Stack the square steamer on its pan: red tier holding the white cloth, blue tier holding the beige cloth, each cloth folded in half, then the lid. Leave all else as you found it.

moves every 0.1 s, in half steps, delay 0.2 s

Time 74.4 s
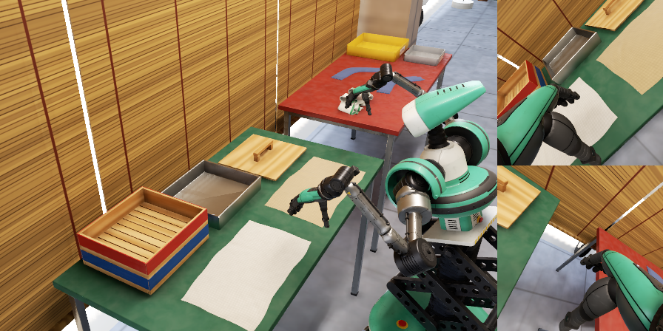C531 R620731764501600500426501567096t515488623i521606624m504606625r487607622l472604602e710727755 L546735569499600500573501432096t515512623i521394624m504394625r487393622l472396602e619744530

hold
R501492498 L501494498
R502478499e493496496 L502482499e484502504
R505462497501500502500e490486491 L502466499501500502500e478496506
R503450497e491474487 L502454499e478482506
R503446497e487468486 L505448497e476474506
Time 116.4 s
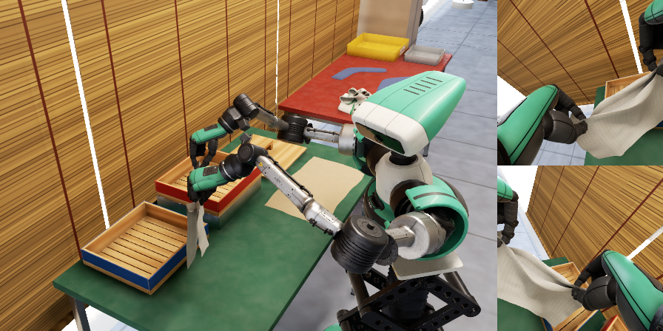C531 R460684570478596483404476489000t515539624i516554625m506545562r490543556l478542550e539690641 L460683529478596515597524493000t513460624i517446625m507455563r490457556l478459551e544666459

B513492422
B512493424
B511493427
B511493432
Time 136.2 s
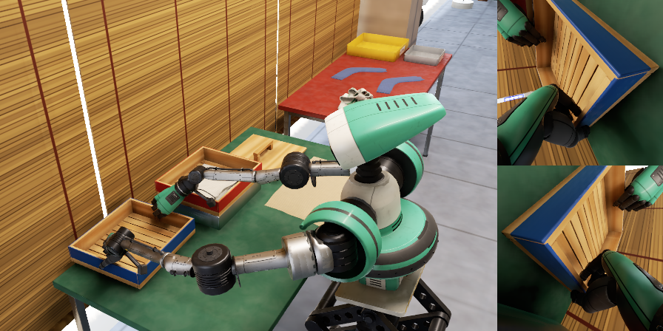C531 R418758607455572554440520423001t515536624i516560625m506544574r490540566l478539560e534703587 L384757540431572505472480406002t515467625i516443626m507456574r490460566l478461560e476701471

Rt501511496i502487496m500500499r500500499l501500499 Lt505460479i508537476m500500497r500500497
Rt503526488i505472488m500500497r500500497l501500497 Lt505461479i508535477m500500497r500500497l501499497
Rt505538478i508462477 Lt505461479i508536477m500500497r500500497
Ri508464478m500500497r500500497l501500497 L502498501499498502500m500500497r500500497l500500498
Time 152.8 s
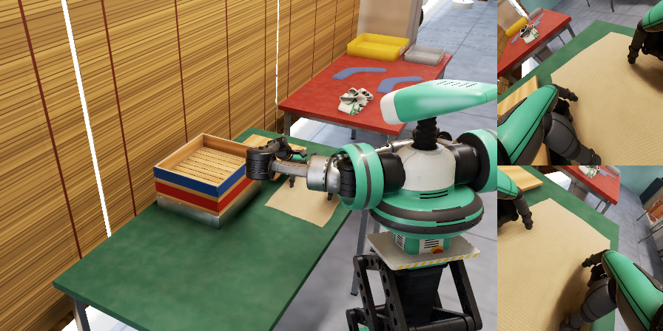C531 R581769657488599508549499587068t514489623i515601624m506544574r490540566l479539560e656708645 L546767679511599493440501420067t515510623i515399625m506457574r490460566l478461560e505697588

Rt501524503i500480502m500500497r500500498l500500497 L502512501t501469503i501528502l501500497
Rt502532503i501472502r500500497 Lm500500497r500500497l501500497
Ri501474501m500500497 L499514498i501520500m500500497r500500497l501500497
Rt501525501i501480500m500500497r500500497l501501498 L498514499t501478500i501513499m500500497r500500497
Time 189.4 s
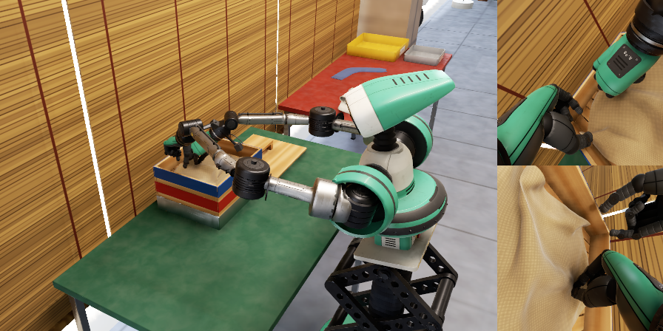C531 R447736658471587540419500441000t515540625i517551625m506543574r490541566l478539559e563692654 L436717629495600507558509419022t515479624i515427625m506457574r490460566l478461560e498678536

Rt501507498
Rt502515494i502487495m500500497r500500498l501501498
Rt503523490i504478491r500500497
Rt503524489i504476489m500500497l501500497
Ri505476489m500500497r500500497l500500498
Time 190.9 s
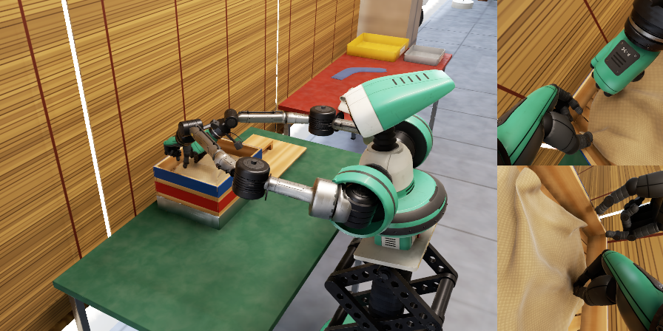C531 R447733658471587540419500441000t513543624i518551626m506543564r490541557l479541552e563691654 L435717629495600507558509419022t515479624i515427625m506457574r490460566l478461560e498678536

R500496500t501486500i496513500m500501507l500499506
Rt501482500i498518500m500500505r500500504l500499504
Rt500481500i498519500r500500502
Rt500481500i499519500l500500501
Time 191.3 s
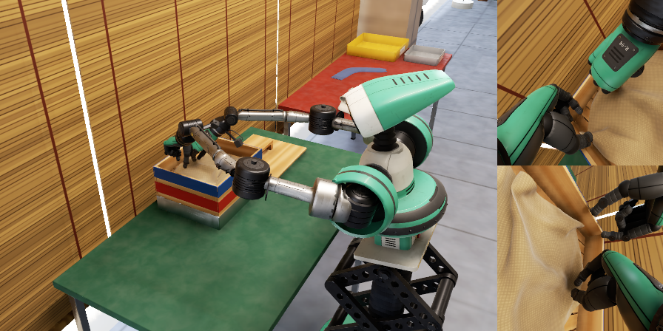C531 R447732658471587540419500441007t515531624i517563625m506544573r490540565l479539559e563690654 L435717629495600507558509419022t515479624i515427625m506457574r490460566l478461560e498678536

Rt500482500i499518500
Rt500482500i500518500
Rt500482500i500517500
Rt500483500i500517499
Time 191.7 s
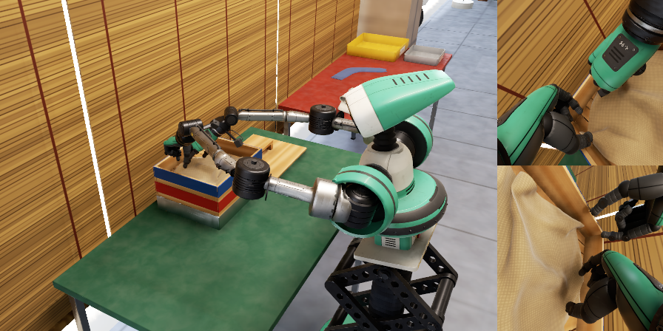C531 R447732658471587540419500441042t515508624i515587626m506543574r490540566l478539559e563690654 L436717629495600507558509419022t515479624i515427625m506457574r490460566l478461560e498678536

Rt500485498i500513498
hold
Rt500496499
hold
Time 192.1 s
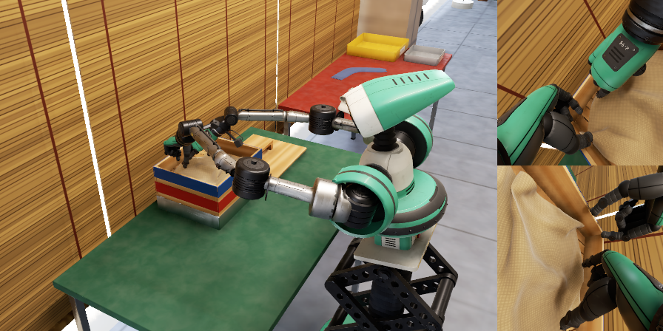C531 R447732658471587540419500441070t515489623i515605624m506543574r490540566l478539559e563690654 L436717629495600507558509419022t515479624i515427625m506457574r490460566l478461560e498678536

hold
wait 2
R502508499
R503516497
R502520499
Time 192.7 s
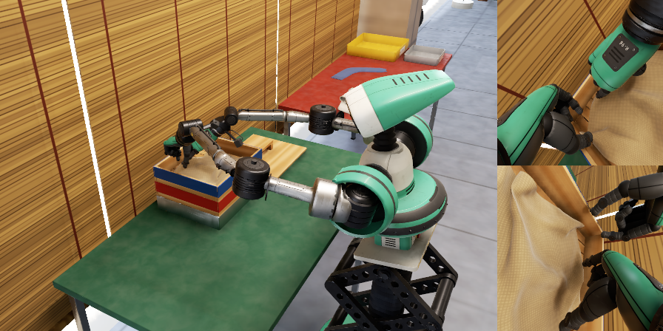C531 R447733657471587540419500441071t515488623i515605624m506543574r490540566l478539559e563691654 L436717629495600507558509419022t515479624i515427625m506457574r490460566l478461560e498678536

R502518499
R502512499
hold
hold
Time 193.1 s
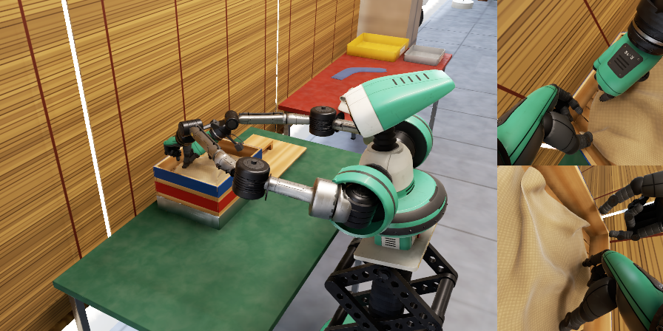C531 R447736657471587540419500441071t515488623i515605624m506543574r490540566l478539559e563693655 L435717629495600507558509419022t515479624i515427625m506457574r490460566l478461560e498678536

R501498498
hold
R500502500
R500506500
R500510500
R501510498
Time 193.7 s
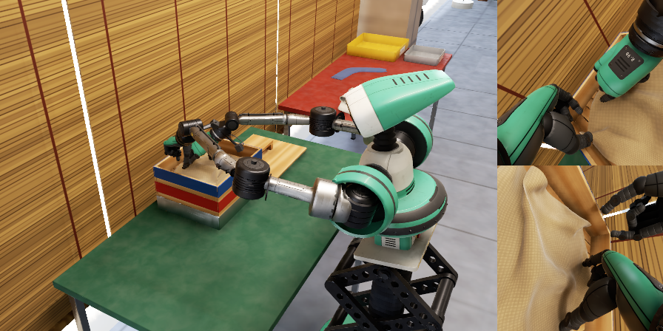C531 R447737657471587540419500441071t515488623i515605624m506543574r490540566l478539559e563693655 L436717629495600507558509419022t515479624i515427625m506457574r490460566l478461560e498678536

R502510499
R502512501
R499512502500500500500t503501501
R499512502
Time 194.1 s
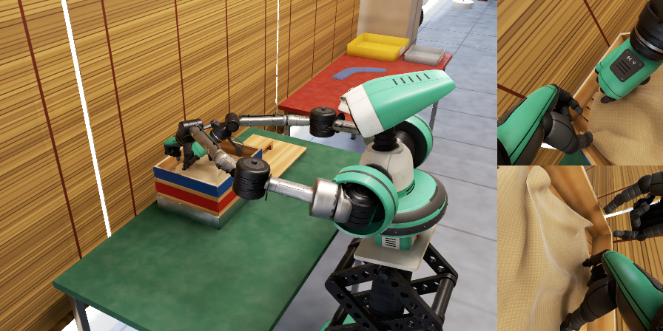C531 R447738657470587540419500441072t513487623i514606624m506543574r490540566l478539559e563693655 L436717629495600507558509419022t515479624i515427625m506457574r490460566l478461560e498678536

Rt504502501
R501514504t503505502i501498501
Rt503510502i501492502
Rt503508502i501493502
Rt503511503i501491503m500500498r500500499l501500499
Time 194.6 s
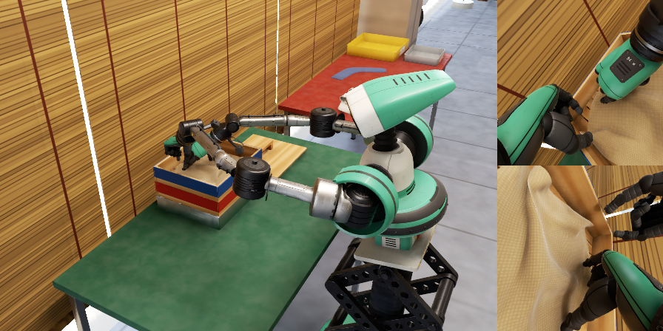C531 R447738657470586541419500441069t511489623i513604624m506543574r490540566l478539559e563694655 L436717629495600507558509419022t515479624i515427625m506457574r490460566l478461560e498678536

Rt504524503i502478504m500500497r500500497l501500497
Rt504530503i502471504m500500497
Rm500500497r500500497l501500497
Rt505516500i503482500m500500497r500500497l501500498
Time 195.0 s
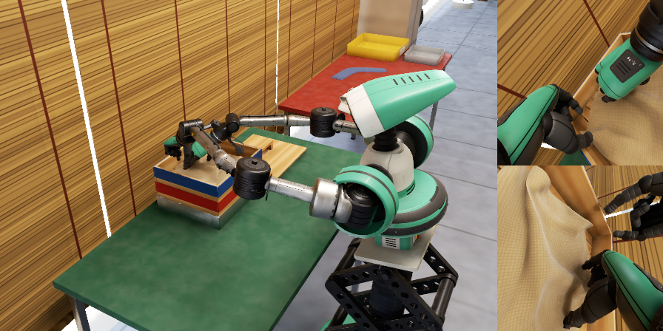C531 R447737657469586540419499441040t511510626i513586628m506543571r490540563l479539557e563694655 L436717629495600507558509419022t515479624i515427625m506457574r490460566l478461560e498678536

R501518504t505511499i503488499m500500497r500500497l500500498
Rt506520495i504479494m500500497r500500497l500500498
R501516502t506535491i505466490m500500497r500500497l500500498
R501516502m500500497l500501498
